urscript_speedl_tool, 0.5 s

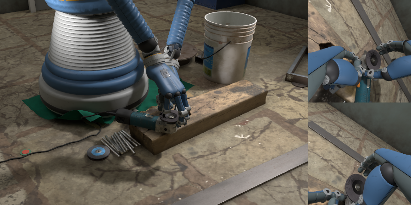R 84 788 1310, 0 100 0, 57 0 -82, 119, tips 26 2 198, 42 147 199, 11 147 199, -18 66 100. L 19 802 1412, -66 26 -71, -64 -68 35, 0, tips 55 -124 151, 50 -174 194, 10 -65 103, -18 -60 95. Camera 976, 1 49 87, 100 -1 0

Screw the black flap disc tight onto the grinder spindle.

speedl(in_tool([0.004, 0.005, 0.000, -0.01, 0.01, -1.32]), a=5) # right
rq_move(58) # right
set_thumb([0.000, 0.003, 0.000]) # right
set_index([0.000, 0.000, 0.000]) # right
set_middle([0.000, 0.000, 0.000]) # right
set_ring([0.000, -0.002, 0.005]) # right
speedl(in_tool([0.000, 0.000, 0.000, 0.00, 0.00, 0.00]), a=5) # left
rq_move(255) # left
set_thumb([0.000, 0.000, 0.000]) # left
set_index([0.002, -0.003, -0.004]) # left
set_middle([0.000, 0.000, 0.000]) # left
set_ring([0.000, 0.000, 0.000]) # left
